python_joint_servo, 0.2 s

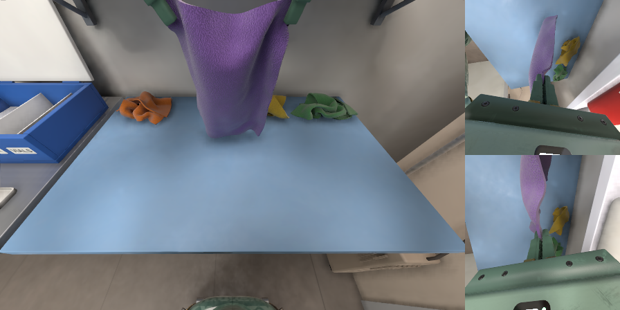R joints 137 25 -70 88 -128 133 92, 548 -87 1128, 33 17 -93, 89 28 37, 3. L joints 150 36 -94 88 159 -97 161, 547 94 1128, 18 -46 -87, 93 -21 31, 3. Torso joints 141. Base. Head 0 50. Camera 241 0 1166, 64 0 -77, 0 -100 0
right.servo_j([2.394, 0.437, -1.214, 1.536, -2.226, 2.318, 1.605])
right.gripper.move(0.003)
left.servo_j([2.622, 0.620, -1.639, 1.529, 2.772, -1.698, 2.804])
left.gripper.move(0.003)
torso.move(0.141)
base.move(0.000, 0.000, 0.000)
head.move(-0.001, 0.873)

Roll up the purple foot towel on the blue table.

right.servo_j([2.282, 0.489, -1.163, 1.724, -2.221, 2.314, 1.725])
right.gripper.move(0.002)
left.servo_j([2.588, 0.699, -1.664, 1.720, 2.718, -1.592, 2.837])
left.gripper.move(0.000)
